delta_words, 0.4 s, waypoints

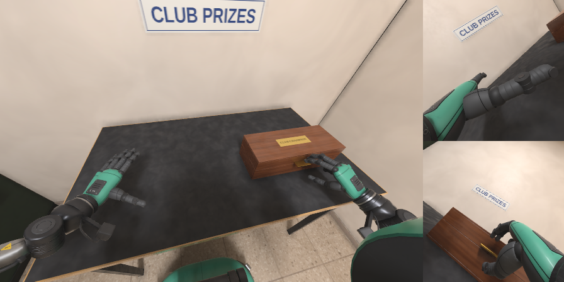R 374 426 293, -43 56 71, -29 -83 47, 56, tips 15 12 125, 24 82 126, 6 84 126, -10 40 66, -21 39 60. L -271 453 250, 10 85 51, -15 52 -84, 96, tips 123 -8 35, 27 -143 96, 5 -153 102, -18 -145 97, -40 -123 85. Base. Camera 517, 2 70 71, 100 -2 0

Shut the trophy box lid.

R right 31 up 73 near 5 tipnear 10 tipright 6 open 4t500497500i500502500m500502500r500500500l500500500 L right 0t500500500i500500500m500500500r500500500l500500500 B500500500
